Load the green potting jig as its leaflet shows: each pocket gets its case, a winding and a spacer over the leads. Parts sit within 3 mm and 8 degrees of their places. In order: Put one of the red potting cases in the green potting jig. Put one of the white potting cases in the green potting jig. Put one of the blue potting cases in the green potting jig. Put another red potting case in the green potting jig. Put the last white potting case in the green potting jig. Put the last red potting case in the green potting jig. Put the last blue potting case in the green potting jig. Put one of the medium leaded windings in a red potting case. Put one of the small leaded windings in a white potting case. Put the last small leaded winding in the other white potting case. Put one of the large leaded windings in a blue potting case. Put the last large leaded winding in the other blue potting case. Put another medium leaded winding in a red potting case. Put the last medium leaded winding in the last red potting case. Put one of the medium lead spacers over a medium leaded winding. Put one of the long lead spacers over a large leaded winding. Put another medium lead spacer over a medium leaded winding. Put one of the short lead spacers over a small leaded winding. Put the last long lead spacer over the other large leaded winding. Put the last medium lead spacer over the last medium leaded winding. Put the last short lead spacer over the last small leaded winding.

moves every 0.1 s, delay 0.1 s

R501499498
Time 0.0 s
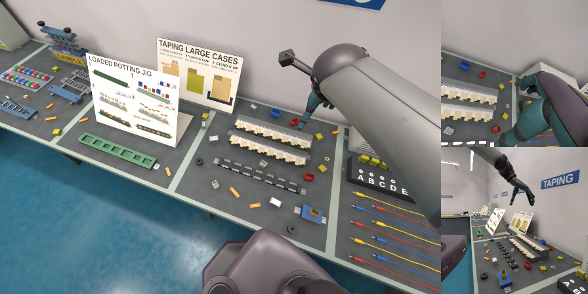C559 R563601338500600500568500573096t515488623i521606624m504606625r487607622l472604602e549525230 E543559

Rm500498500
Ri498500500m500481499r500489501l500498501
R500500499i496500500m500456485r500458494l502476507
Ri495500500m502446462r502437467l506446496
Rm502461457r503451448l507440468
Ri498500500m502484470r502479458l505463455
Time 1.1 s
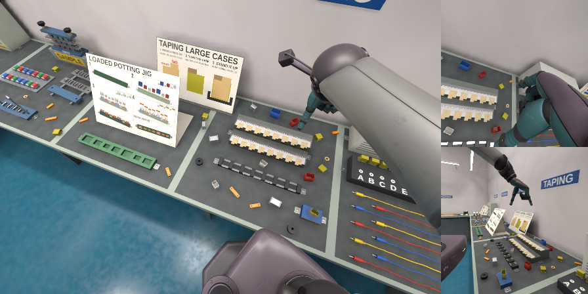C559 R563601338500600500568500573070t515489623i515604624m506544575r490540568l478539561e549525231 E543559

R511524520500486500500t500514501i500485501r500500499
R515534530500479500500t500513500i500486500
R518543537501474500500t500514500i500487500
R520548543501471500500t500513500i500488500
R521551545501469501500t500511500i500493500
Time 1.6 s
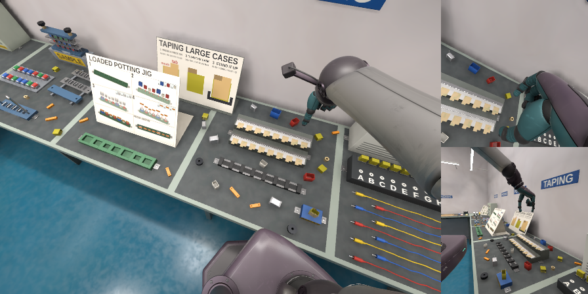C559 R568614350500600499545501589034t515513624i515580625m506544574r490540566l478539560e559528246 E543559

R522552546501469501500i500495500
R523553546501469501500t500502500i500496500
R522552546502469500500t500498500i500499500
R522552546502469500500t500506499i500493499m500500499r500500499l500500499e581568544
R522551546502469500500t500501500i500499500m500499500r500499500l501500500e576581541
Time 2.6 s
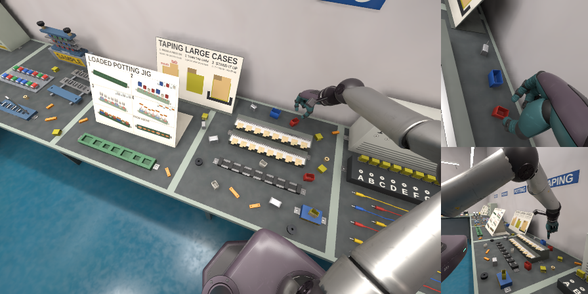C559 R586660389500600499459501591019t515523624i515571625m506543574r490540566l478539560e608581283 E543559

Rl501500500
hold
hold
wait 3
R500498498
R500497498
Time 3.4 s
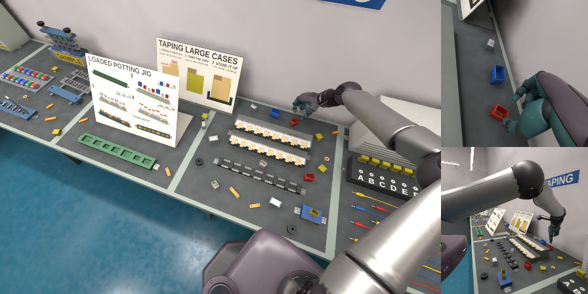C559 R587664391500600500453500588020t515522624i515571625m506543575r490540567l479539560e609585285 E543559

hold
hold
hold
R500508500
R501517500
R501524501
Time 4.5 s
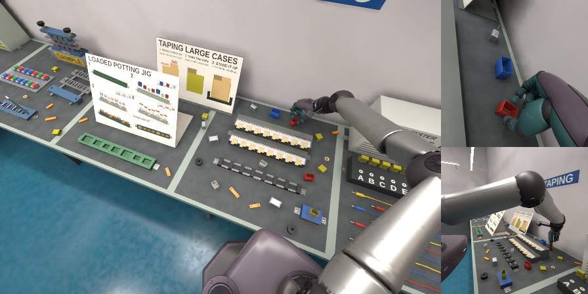C559 R587676392500600499453500588014t515527624i515568625m506543575r490540567l479539560e609592287 E543559

Rt500503500i500496500
Rt500503500i500496500
Rt499504500i500496500
Rt500501500i500498500m500500499r500500499l500500499
Rt500503499i500496499m500500497r500500497l500500498
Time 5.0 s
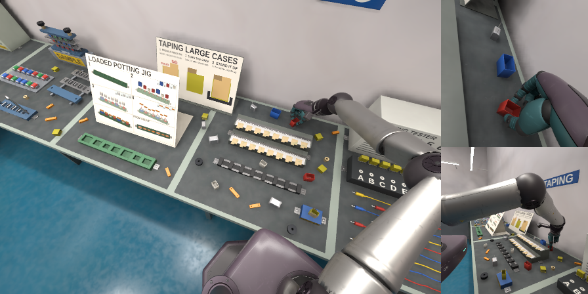C559 R587676392500600500453500588009t515529625i515564626m506543574r490540566l479539560e610592287 E543559

R500497499t501505499i501494499l500500497
R500488499m500500497r500500497
R499476498m500500497r500500497l500501498
R496459496t500505499m500500497r500501498
R489449493501502500500r500501498l500501498e496467489
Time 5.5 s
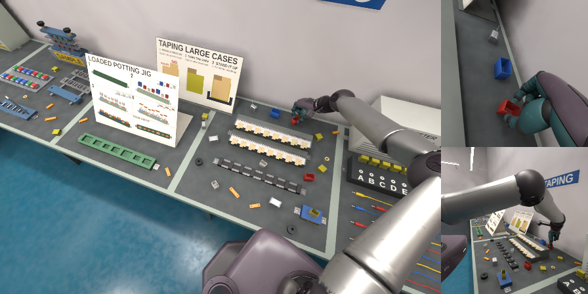C559 R587669392500600500453500588009t515529624i516563626m506544569r490540562l478540556e609587286 E543559

R473450487502511499500
R457461479503521498500
R448477473503526498500
R447490472503526498500
R452497474503524499500e406440502
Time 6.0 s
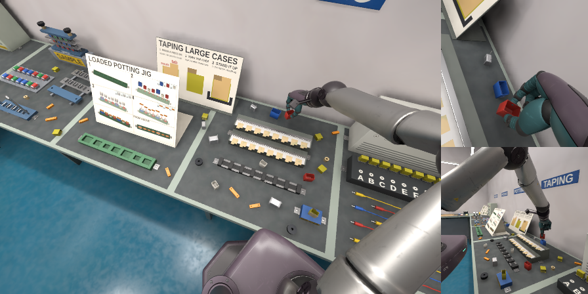C559 R569655384503600503479498598009t515529624i516563626m506544569r490541561l478540555e590557282 E543559

R458498478503522499500e406456501
R464497480503519498500e410470499
R467497482502518498500e413480496
R466497482502517498500e414488493
R464498482502518498500e420494490
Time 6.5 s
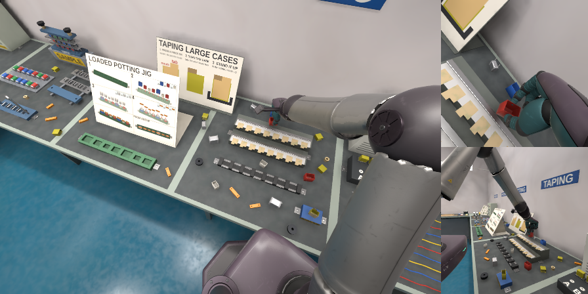C559 R552654375506600506509494599009t515529624i516563626m506544569r490541561l478540555e549542281 E543559

R462498481502519497500e431498487
R460498480502520497500e442501486
R452499476502524496500
R443500472502527496500
R438501470501527495500
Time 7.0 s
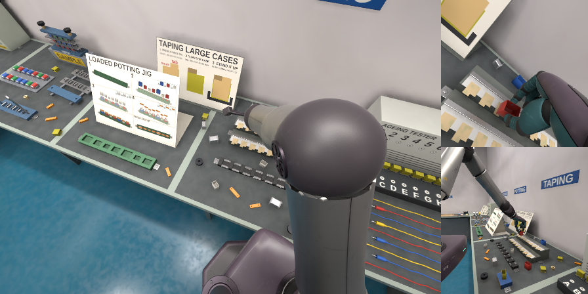C559 R532654366513599506541490591009t515529624i516563626m506544569r490541561l478540555e522543274 E543559

R442503471500524496500
R455507477500521496500
R470510484500517497500
R484508491499511498500t501505499
hold
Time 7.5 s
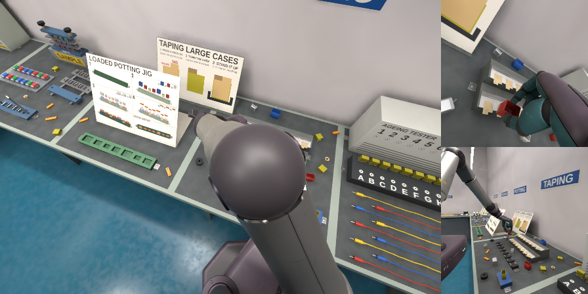C559 R514656357519598502566486574009t515529624i516563626m506544569r490541561l478540555e509548272 E543559

R499501498
hold
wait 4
R501500500
hold
hold
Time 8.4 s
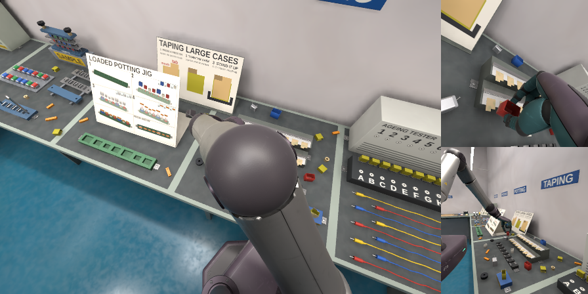C559 R514657357519598501567487573009t515529625i516563626m506544569r490541561l478540555e509549273 E543559

hold
hold
B498505504
B493514511
B488525518
B484535525
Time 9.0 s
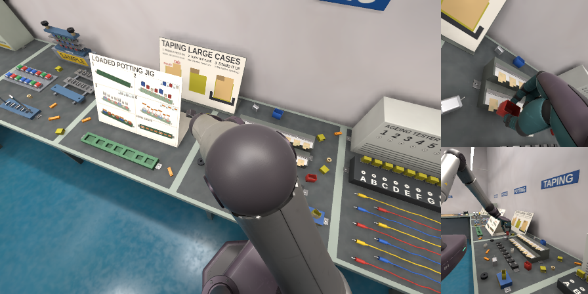C559 R513657357519598501567487573009t515529625i516563626m506544569r490541561l478540555e505549274 E543559

B480543531
B476549536
B474554540
B472557543
B471559544
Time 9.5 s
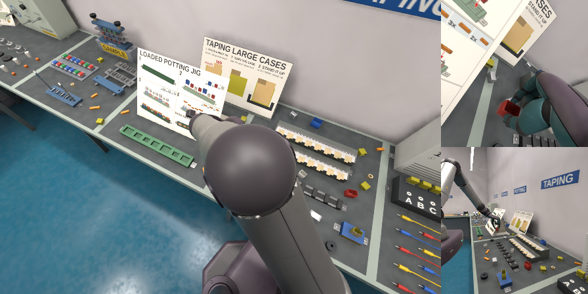C559 R513657357519598501567487573009t515529625i516563626m506544569r490541561l478540555e504549273 E543559

B471559543
B472556542
B474552539
B477547535
B481540529
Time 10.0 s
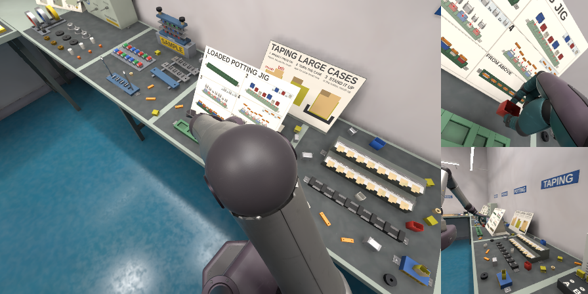C559 R514657357519598501567486573009t515529625i516563626m506544569r490541561l478540555e506548273 E543559

B486531523
B490521516
B495511509
hold
hold
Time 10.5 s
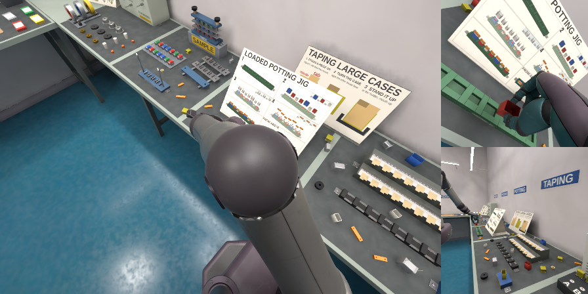C559 R515657357519598501567486573009t515529625i516563626m506544569r490541561l478540555e510548272 E543559

hold
hold
hold
hold
hold
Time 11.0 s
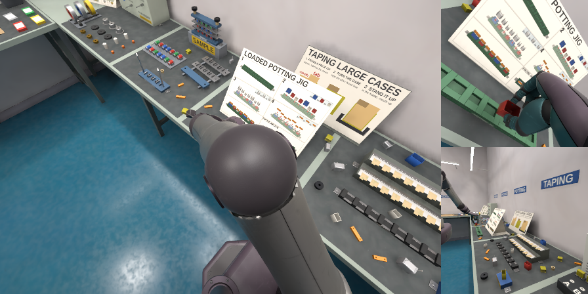C559 R514657357519598501567487573009t515529625i516563626m506544569r490541561l478540555e509549273 E543559

R503506501
R505513503
R508520506
R508522507
R508520506
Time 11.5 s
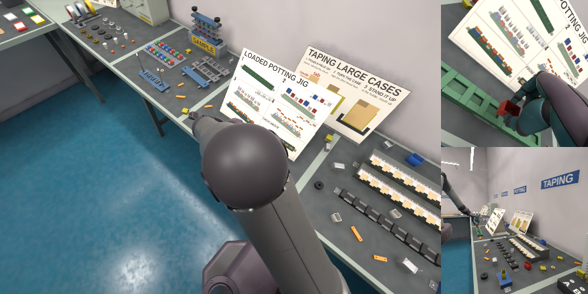C559 R516663359519598501567487573009t515529625i516563626m506544569r490541561l478540555e507552276 E543559

R506516505
R504509502
hold
R501500499
hold
hold
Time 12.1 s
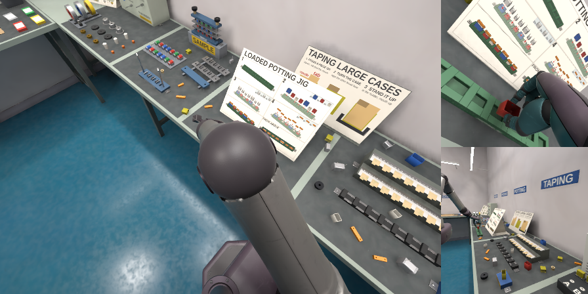C559 R518667361519598501567487573009t515529625i516563626m506544569r490541561l478540555e506555279 E543559

R500502500501500499500
R500505501
R500506501501500499500
R500505500
R500504499
R499504499
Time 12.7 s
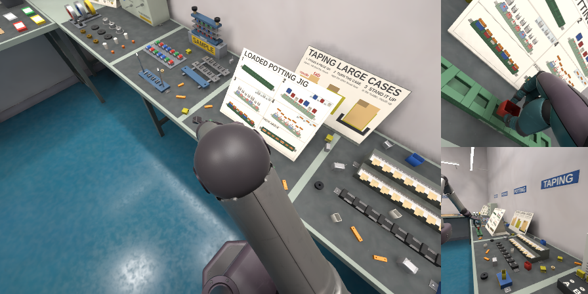C559 R518670361520598502566485573009t515529625i516563626m506544569r490541561l478540555e504557279 E543559

R499504500499500501500
R498503501497501503500
R501504500498501507500
R504504499500501511500
R506505498501500513500
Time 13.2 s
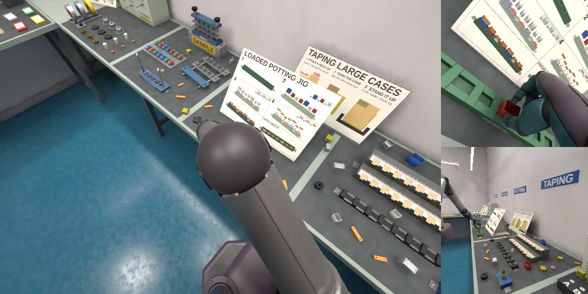C559 R517672361515599499568490573009t515529625i516563626m506544569r490541561l478540555e507557281 E543559

R506504498502500513500
R505503498501500509500
hold
hold
hold
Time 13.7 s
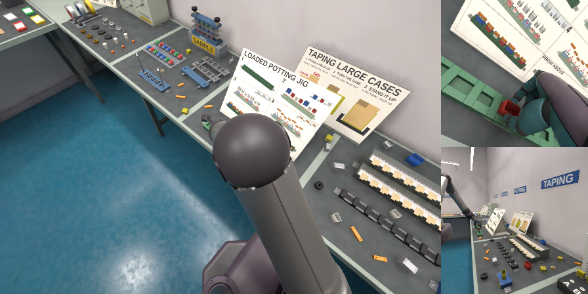C559 R518674361501600501569499573009t515529625i516563626m506544569r490541561l478540555e510555282 E543559

R500499499t501503499i500498499
Rt501500500i500499500
Rt500498500i500502500
Rt500496500i500504500
Rt500496500i500504500
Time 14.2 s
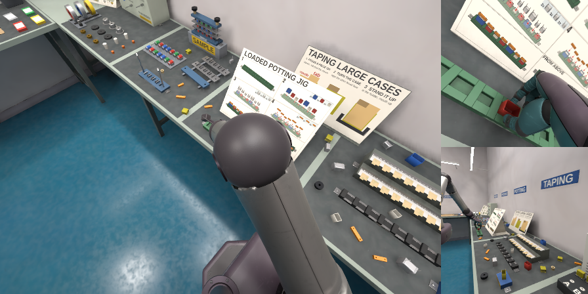C559 R518674361501600501569499573011t516528625i516564626m506544569r490541561l478540555e510555282 E543559

Rt500498500i500504500m500500501r500500501l500500501
Rt499500500m500500502r500500502l500499502
Ri499501500m500499503r500500503l501499503
R501494498t499498500i499503500m500499503
R502483498m500500502r500500502l500500502
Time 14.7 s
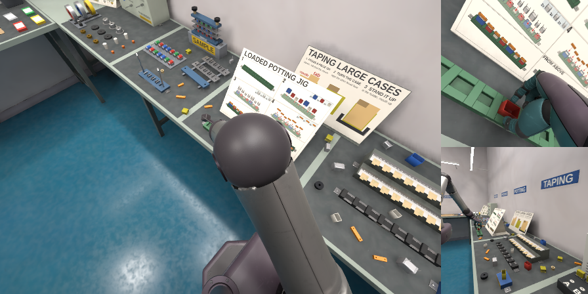C559 R518673361501600501569499573016t515525625i515569626m506543571r490541563l479539557e511554282 E543559

R509470492501502500500t500498500m500501502r500500502l500500502
R519461482500504500500
R533464469500507500500m500501502
R545475459500509500500m500500501
R553489452500511500500t500501500i500498499
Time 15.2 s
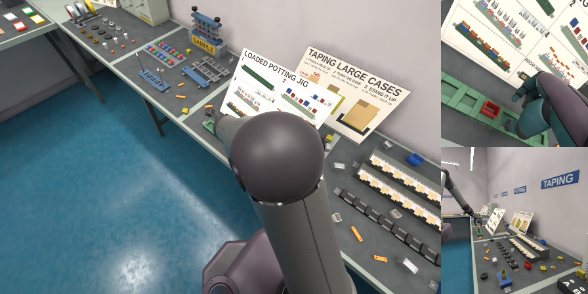C559 R526660354501600501573498569019t515523625i515571626m506544574r490541566l479539559e518543271 E543559

R556496450499512500500
R557499449499512500500
R557500449499512500500e518485481
R557500448499512500500
R558500448500512500500
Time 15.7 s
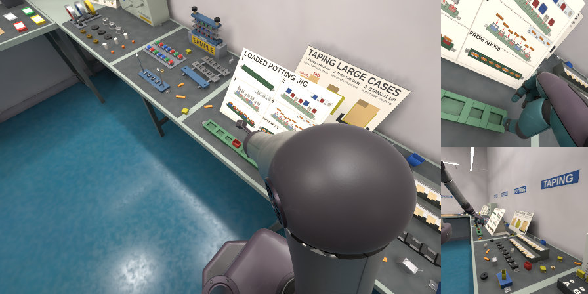C559 R551659332501600501584499554018t515524625i515569625m506543574r490541566l479539559e525535261 E543559

R557499448500512500500
R557500448500512500500
R557500449499512500500
R557500449499512500500
R557500449499512500500
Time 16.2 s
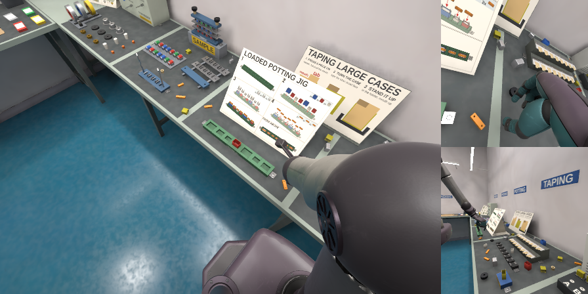C559 R577659309500600500592500538017t515524625i515570625m506543574r490541566l479539559e532531255 E543559

R557501448500512500500
R549504455500511500500
R535509467500508499500e493511528
R523514478500506499500e502511530
R518516482499504500500e520507525
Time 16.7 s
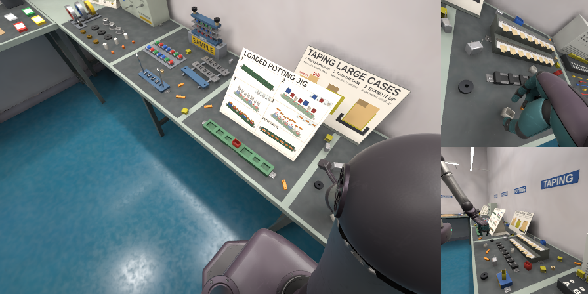C559 R598661290500600500597500523017t515524625i515570625m506543574r490541566l479539560e533533262 E543559

R515517486500503500500
R511519490500502500500e546501512
R506519495e549502508
R502513498e536501503
Re519500500
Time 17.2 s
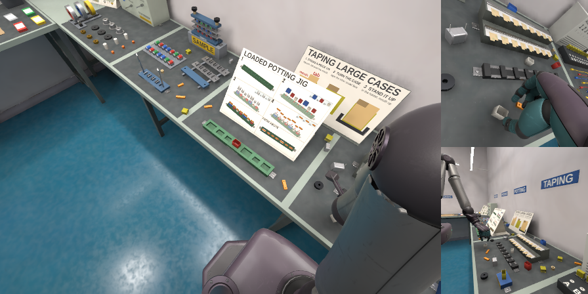C559 R603669285500600499598500519017t515524625i515570625m506543574r490541566l479539560e551534268 E543559

hold
hold
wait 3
R500500498
hold
hold
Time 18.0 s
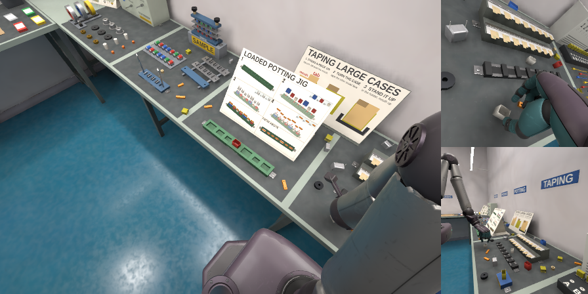C559 R603670285500600499598500519017t515524625i515570625m506543574r490541566l479539560e553534267 E543559

hold
R500508498e522503501
R500515499t500505500i500496500e542507503
R501519499e552510503
R501517500t500505500i500496500e546511502
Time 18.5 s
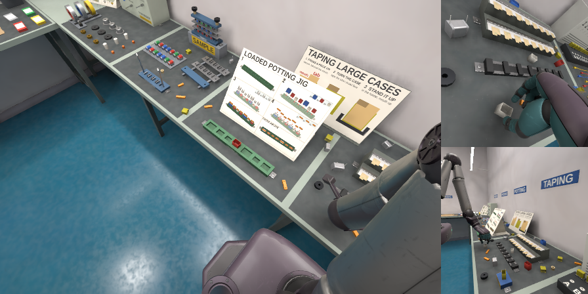C559 R603674285500600499598500519013t515528625i515567625m506543574r490541566l479539560e564536268 E543559

R500511500t500505500i500496500e530509501
Rt500504500i500496500e514504500
Rt500505500i500496500
Rt500505500i501496500
Rt500503499i500497499
Rt500504498i500496498m500500498r500500498l500500498
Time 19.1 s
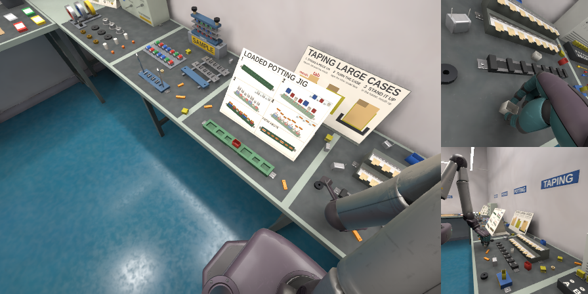C559 R603677285500600499598500519005t515533625i515563626m506543574r490541566l479539560e571538268 E543559

Rt500506498i500494498m500500497r500500497
R500498499i501494499m500500497l501500497
R500488499m500500497r500500497l501501498
R498476500
R491460506500499499500
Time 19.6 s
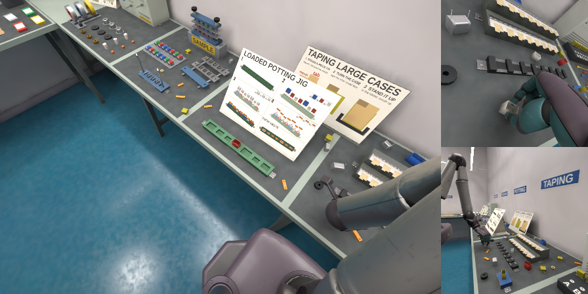C559 R603674285500600499598500519005t515533624i515562625m507544570r490541561l479540556e568535264 E543559

R481453515500497499500
R466460529499493499500
R453476540498490499500t501506499m500500499l500500499
R445490547497489498500
R442497550498489497500
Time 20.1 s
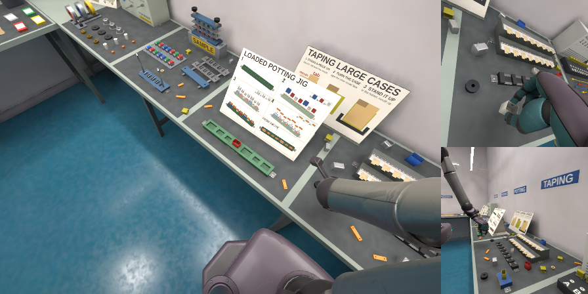C559 R588659299503600498596498529005t515533625i516562626m507544569r490541561l479540555e554529252 E543559

R441499550498489497500
R442500550498489497500
R442500549498489497500
R442500549499489497500
R442500549499489497500
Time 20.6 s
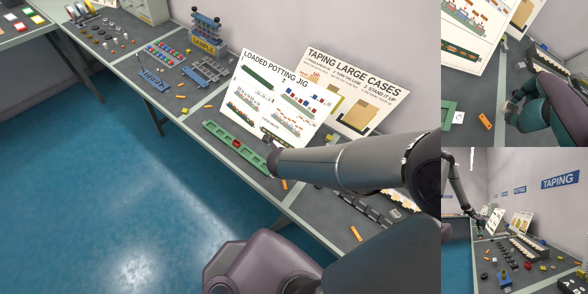C559 R562659322509599495589494545005t515533625i516562626m507544569r490541561l479540555e549534266 E543559

R442500549499489497500
R442500549499489497500
R442499549499489497500
R442499549500489497500
R442499549500489497500
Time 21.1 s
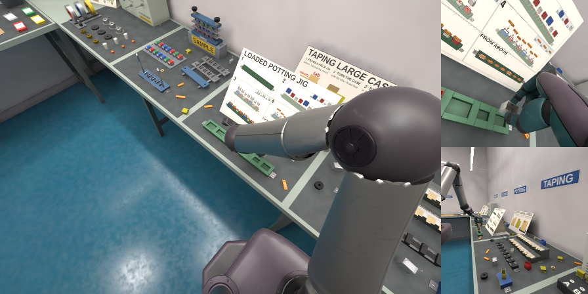C559 R536659345515599495579491560005t515533625i516562626m507544569r490541561l479540555e540543281 E543559

R442500549500489496500
R443503548500489496500e474534531
R450513542500490497500
R459522534500491498500
R475528521
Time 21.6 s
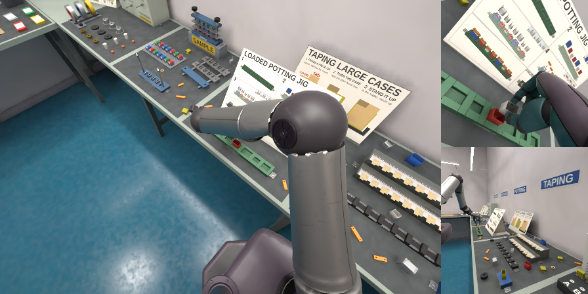C559 R512663366521598496568488572005t515533625i516562626m507544569r490541561l479540555e529558294 E543559

R487526510501497499500
R496517503
hold
hold
hold
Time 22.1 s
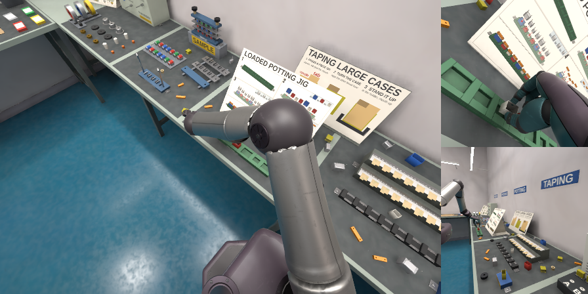C559 R508670369522597497566487574005t515533625i516562626m507544569r490541561l479540555e525564298 E543559

R501501499501501500500
R501502499
R501504499
R500504499
R499504499499500502500
R498503500498501504500
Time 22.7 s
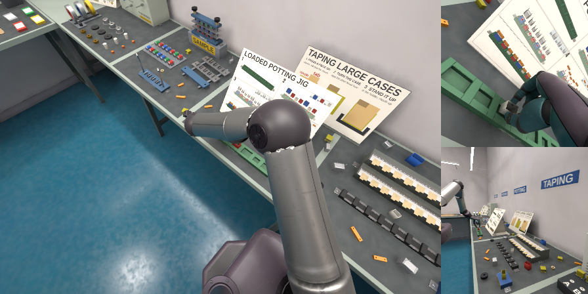C559 R509672369522597498567486573005t515533625i516562626m507544569r490541561l479540555e525566298 E543559

R500503499499501508500
R503504498501501512500
R506504497503501514500
R507504497503501515500
R504502498502500510500
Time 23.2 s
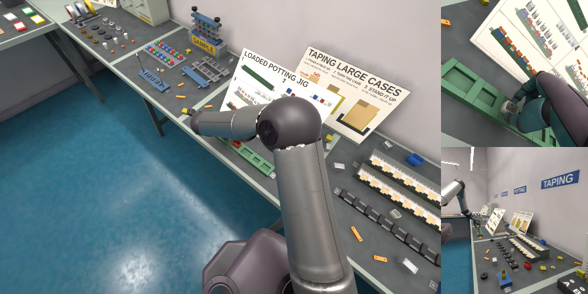C559 R509674369507600498569496572005t515533625i516562626m507544569r490541561l479540555e531562298 E543559

R502501498501500505500
hold
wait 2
Rt501503499i500497499
Rt500501500i500500501
Rt500498500i500502500
